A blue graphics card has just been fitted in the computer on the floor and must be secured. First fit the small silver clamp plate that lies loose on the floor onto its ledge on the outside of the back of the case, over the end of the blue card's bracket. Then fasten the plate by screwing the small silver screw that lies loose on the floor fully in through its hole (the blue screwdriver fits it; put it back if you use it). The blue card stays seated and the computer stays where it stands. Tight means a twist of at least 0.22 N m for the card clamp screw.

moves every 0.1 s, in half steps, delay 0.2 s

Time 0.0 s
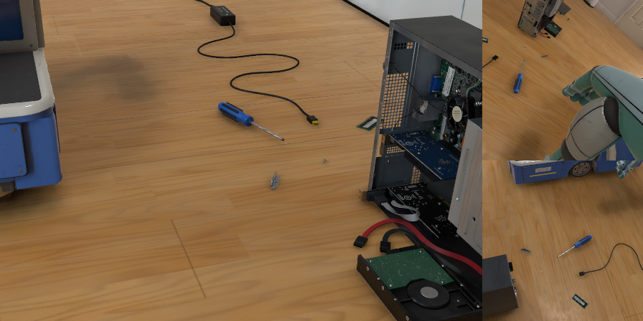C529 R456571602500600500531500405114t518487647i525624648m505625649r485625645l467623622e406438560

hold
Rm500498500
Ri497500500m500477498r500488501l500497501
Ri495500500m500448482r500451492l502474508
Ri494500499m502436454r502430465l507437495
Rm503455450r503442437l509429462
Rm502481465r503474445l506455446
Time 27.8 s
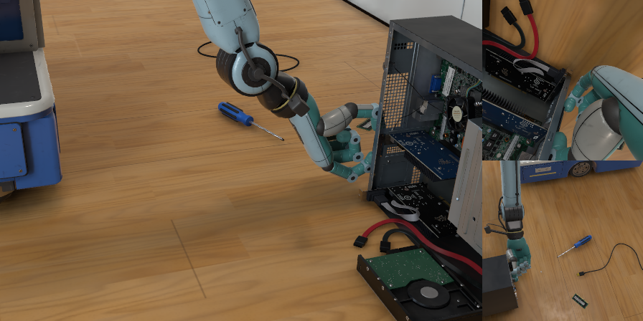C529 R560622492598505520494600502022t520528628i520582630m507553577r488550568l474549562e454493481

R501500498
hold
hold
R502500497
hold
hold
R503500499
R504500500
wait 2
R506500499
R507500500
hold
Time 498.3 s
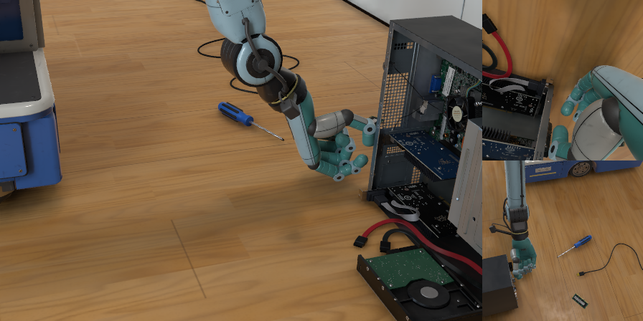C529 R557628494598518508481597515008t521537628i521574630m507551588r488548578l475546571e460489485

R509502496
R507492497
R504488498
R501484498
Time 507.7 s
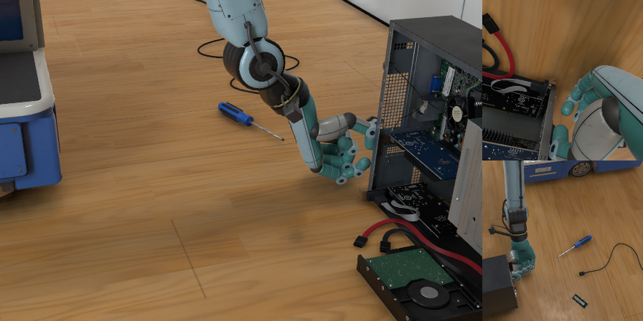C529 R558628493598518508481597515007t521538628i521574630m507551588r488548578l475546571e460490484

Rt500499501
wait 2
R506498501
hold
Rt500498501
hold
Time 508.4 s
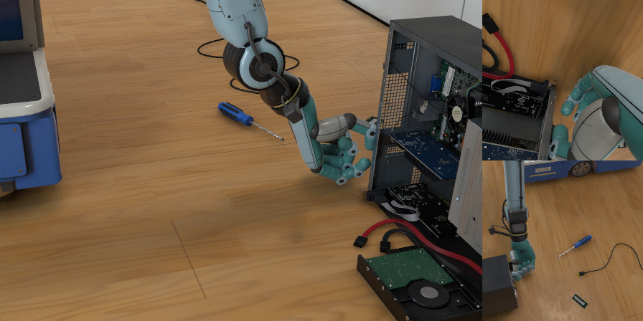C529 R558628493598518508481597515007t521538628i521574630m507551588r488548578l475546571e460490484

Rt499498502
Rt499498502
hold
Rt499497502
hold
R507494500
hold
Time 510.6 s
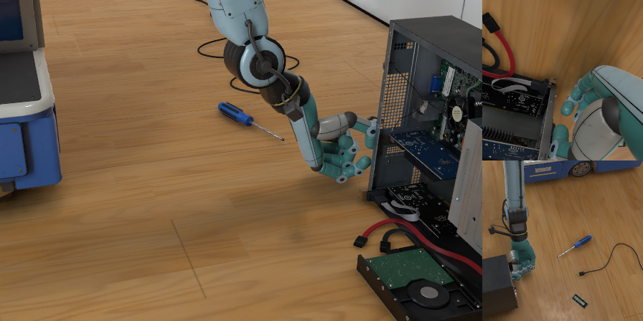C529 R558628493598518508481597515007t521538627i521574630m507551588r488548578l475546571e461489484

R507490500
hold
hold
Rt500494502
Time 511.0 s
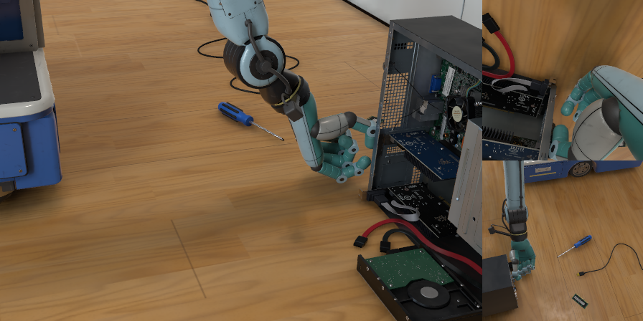C529 R558627493598518508481597515008t521537628i521574630m507551588r488548578l475546571e461488484

hold
Rt500496501
hold
Rt500498501
R507494500t500498500
R506492499t500498500
hold
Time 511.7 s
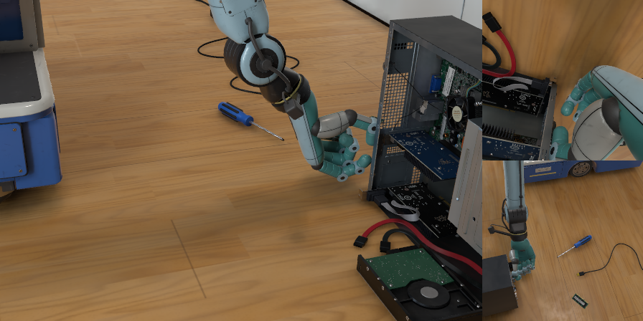C529 R558627493598518508481597515009t520536627i521574630m507551588r488548578l475546571e461488484

Rt500498501
hold
R502498501
hold
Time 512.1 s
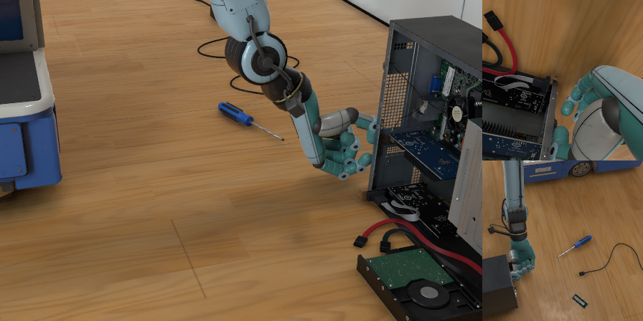C529 R559626493598518508481597515010t520535626i521574630m507551588r488548578l475546571e461487484

hold
R496498500
R491498499
R489504498
R488510500t500501501
R493516500t500503501
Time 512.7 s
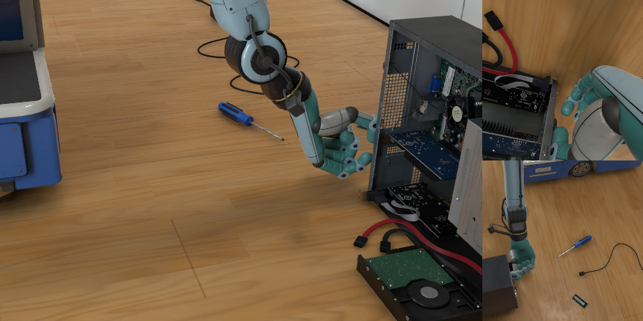C529 R558626493598518508481597515011t520534627i521574630m507551588r488548578l475546571e461487484

R497516501
R503512502
R508506502
R508504502
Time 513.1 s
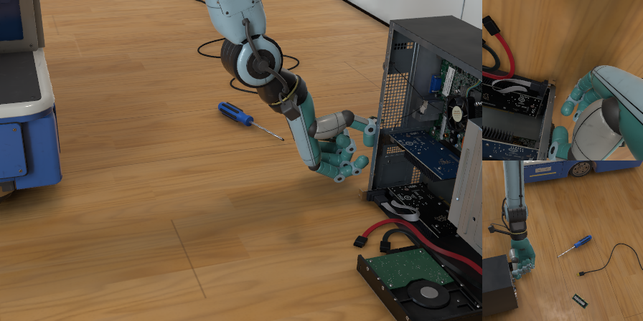C529 R557628493598518508481597515008t520537628i521574630m507551588r488548578l475546571e461489484

R508500502
R508494502
R507488500
R506486499
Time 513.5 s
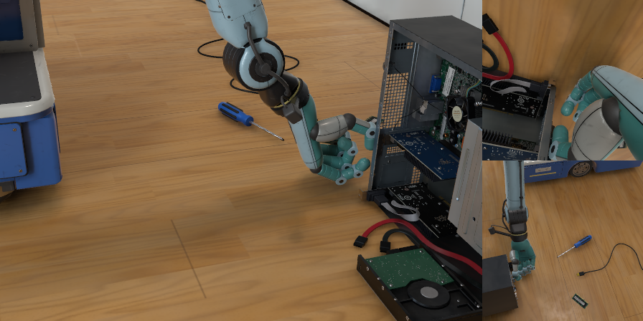C529 R558629493598518508481597515008t521537628i521574630m507551588r488548578l475546571e460490484

R506484499
R504484498t500497501
R503486499t500497502
R498492499t500497502
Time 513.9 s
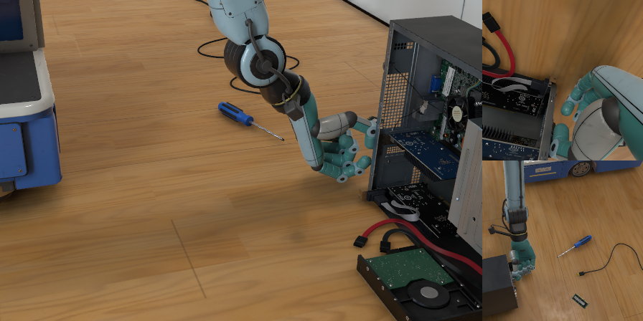C529 R558627493598518508481597515006t521539627i521574630m507551588r488548578l475546571e461488484

R494496499t500497502
R492504498
R491510499
R493514500t500500499
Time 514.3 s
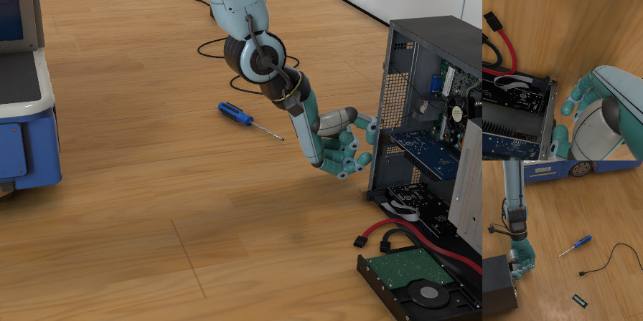C529 R558626493598518508481597515008t521537629i521574630m507551588r488548578l475546571e461487484

R497516501t500501499
R503512502
R508508502t500501500
R508504502
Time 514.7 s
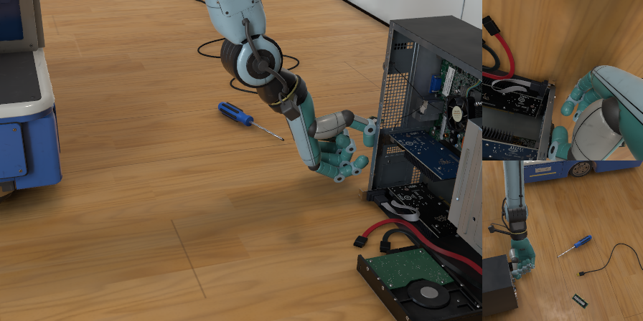C529 R557628493598518508481597515009t521536628i521574630m507551588r488548578l475546571e461489484

R510500504
R509494501
R507488500
R506484499
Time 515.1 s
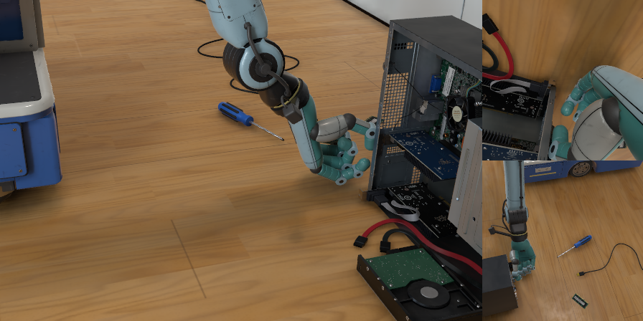C529 R558629493598518508481597515008t521537628i521574630m507551588r488548578l475546571e460490484

R506482499
R504484498
R499486497t500494502
R495490497t500492503
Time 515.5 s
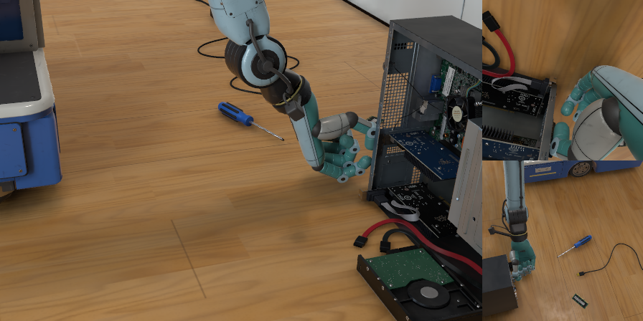C529 R559627493598518508481597515003t520542626i521574630m507551588r488548578l475546571e461488484

R490498496
R489506498t502496502
R489512498t501500500
R493516500t501502499
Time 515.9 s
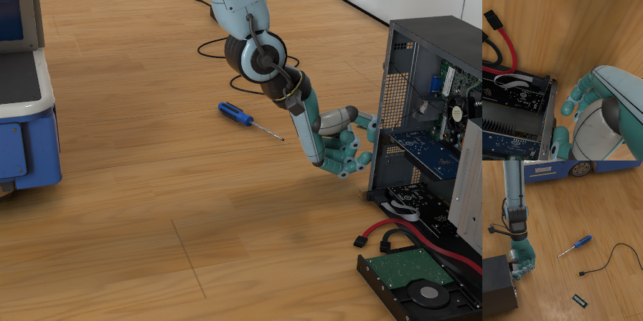C529 R559625493598518508481597515010t520535629i521574630m507551588r488548578l475546571e461487484

R496518500t501504498
R499518502t501505498
R503516502t501507497
R506514501
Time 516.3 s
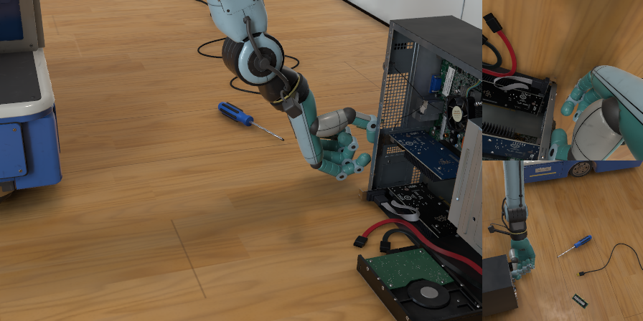C529 R558626493598517508482597515013t520532630i521574630m507551588r488548578l475546571e461488484

R506512501t502509496
R504502500
R504492500t502502499
R503486499t500498501
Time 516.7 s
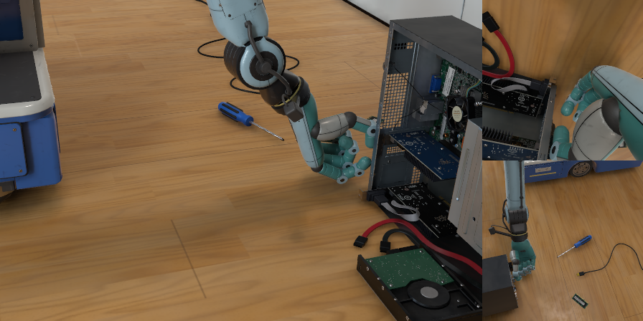C529 R559628493598518508481597515006t521540627i521574630m507551588r488548578l475546571e460490484

R503484499
R501486498t500495502
R501486498
Rt499494503
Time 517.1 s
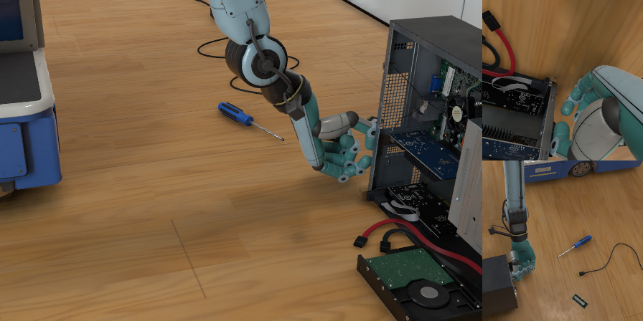C529 R559627493598518508481597515004t521542626i521574630m507551588r488548578l475546571e461488484

Rt499495503
hold
hold
hold
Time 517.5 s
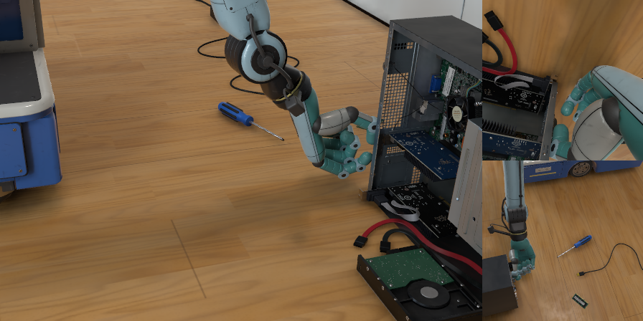C529 R559626493598518508481597515007t521538627i521574630m507551588r488548578l475546571e461487484

R500500500t500497502
R496500500
R493506500
R493510500
R494516501
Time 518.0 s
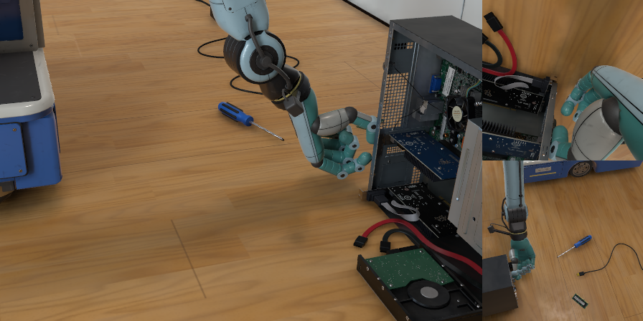C529 R558626493598518508481597515009t521536629i521574630m507551588r488548578l475546571e461487484

R497516501t500501500
R502512501t500502499
R506508501
R508504502t500502499
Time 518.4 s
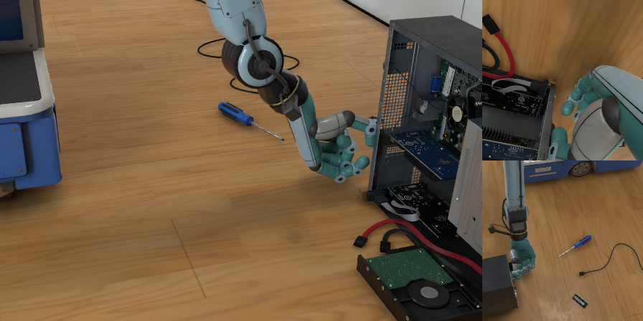C529 R558628493598518508481597515010t521536629i521574630m507551588r488548578l475546571e460489484

R510500504
R509494501
R507488500
R506484499t500499500
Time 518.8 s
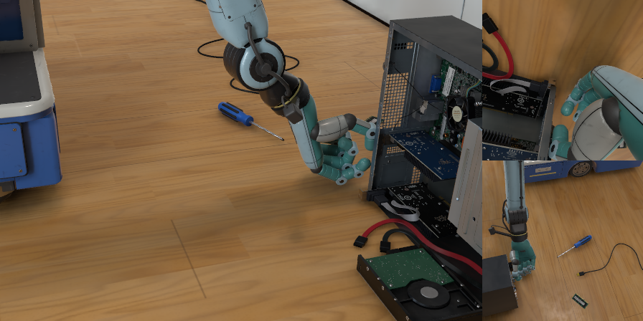C529 R559629493598518508481597515007t521538628i521574630m507551588r488548578l475546571e460490484

R506482499
R504484498t500496501
R499488497t501495502
R493494496
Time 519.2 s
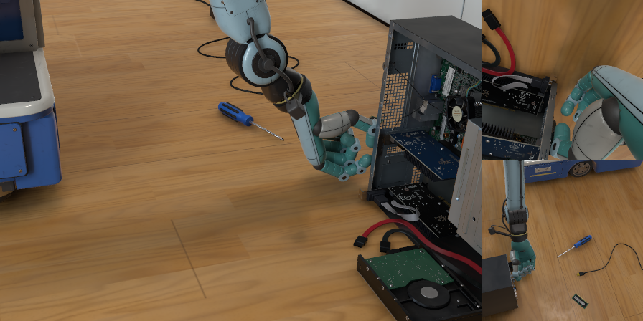C529 R559626493598518508481597515006t520539626i521574630m507551588r488548578l475546571e461488484

R489500495t502497502
R488506497t501500501
R488512500t500501500
R493516500
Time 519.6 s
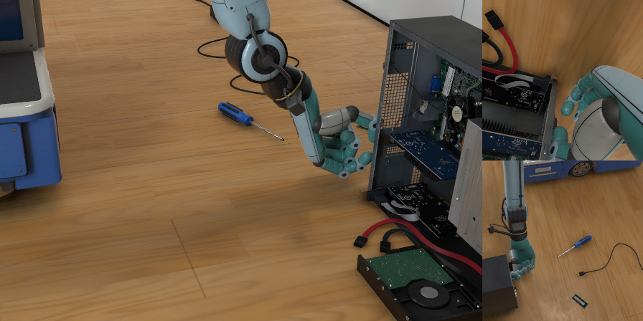C529 R558626493598518508481597515011t521535629i521574630m507551588r488548578l475546571e461487484

R496518502t500504498
R501518503
R505516503t501507496
R507514504t501509496
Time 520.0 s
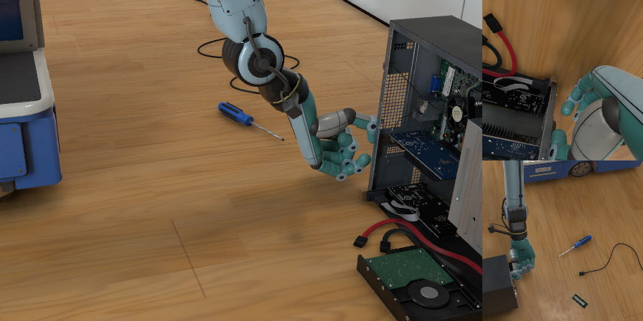C529 R558627493598517508482597515014t520531631i521574630m507551588r488548578l475546571e461488484

R507514504t501510495
R505510503t501511495
R503506502t501512495
R503502502t500513495
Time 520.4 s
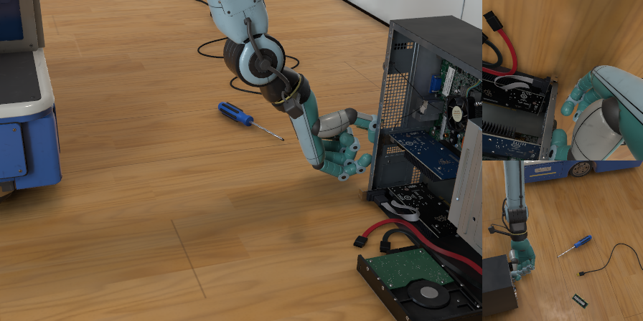C529 R559626493598517508482597515013t521532628i521574630m507551588r488548578l475546571e461489484

R502500501t500513495
R500500500
R496500500
R491504499t500510497
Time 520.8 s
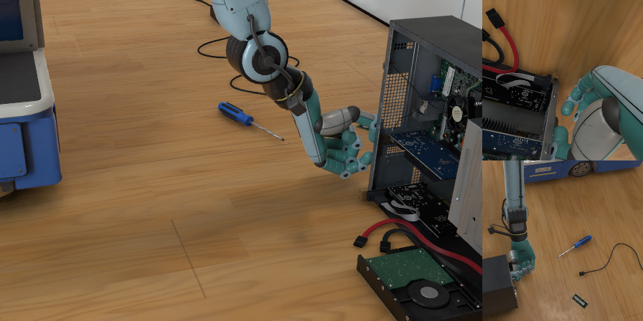C529 R560625493598517508482597515009t521536626i521574630m507551588r488548578l475546571e461487484

R487508499t500509498
R484512499t500508499
R483518501
R487522502t500508498
